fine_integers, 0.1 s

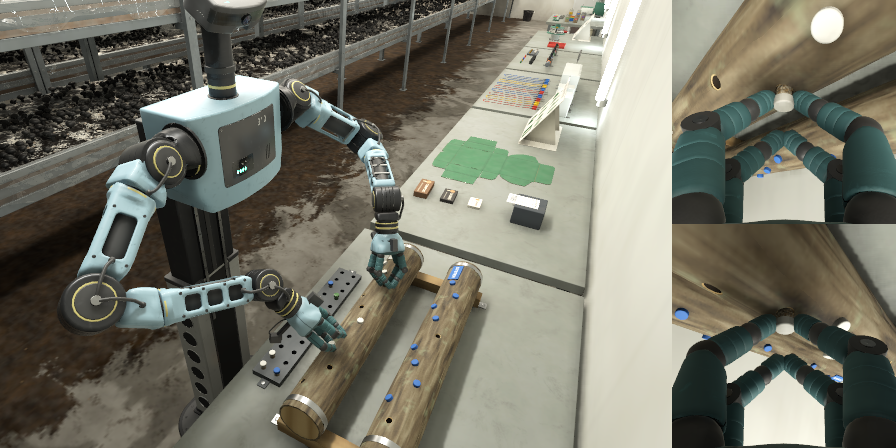R 422 -133 148, 60 35 -72, -67 71 -22, 10, tips 19 -12 131, 19 14 131, -19 5 130, -19 -6 130. L 452 105 147, 26 -35 -90, 70 71 -8, 10, tips 19 13 130, 19 -13 130, -19 -5 130, -19 6 130. Base. Camera 720 -733 898, -38 74 -55, 88 47 3
42161,-13339,14824,-9766,21633,1010,968,1877,-1200,13069,1857,1389,13060,-1857,542,12999,-1857,-565,13001,45219,10470,14661,10169,25428,-3306,999,1852,1287,13040,1857,-1331,13040,-1857,-545,13002,-1857,563,12987,0,0,0

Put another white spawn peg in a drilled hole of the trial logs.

42091,-13344,15362,-9767,21626,1018,841,1877,-1300,13069,1857,1489,13060,-1857,642,12999,-1857,-665,13001,45346,10449,15198,10158,25439,-3347,873,1852,1387,13040,1857,-1431,13040,-1857,-645,13002,-1857,663,12987,0,-1,0
